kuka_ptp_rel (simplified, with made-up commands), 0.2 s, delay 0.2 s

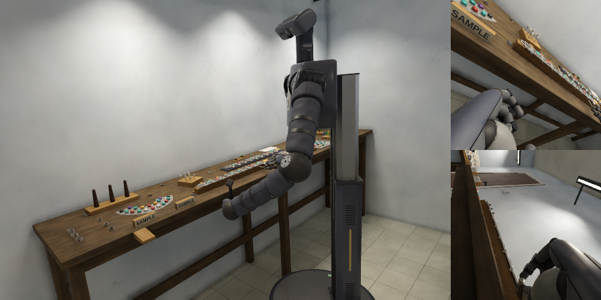R joints -6 60 -91 97 -103 -96 102, 240 -313 35, 88 -29 -37, 47 58 67, 0, tips 15 36 124, 16 57 125, 7 45 62, -10 43 56, -22 42 50. L joints 15 44 -56 76 139 -51 -27, 356 121 12, -53 -81 -24, -85 49 22, 28, tips 16 -17 107, 17 -77 108, 6 -44 74, -10 -40 66, -21 -39 60. Torso joints 838. Base. Camera 228 1330 521, 14 -97 -22, -99 -13 -9

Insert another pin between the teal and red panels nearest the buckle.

R: PTP_REL {A1 0.31, A2 0.35, A3 0.16, A4 -0.10, A5 0.13, A6 0.35, A7 0.77}
L: GRIP(28.2)
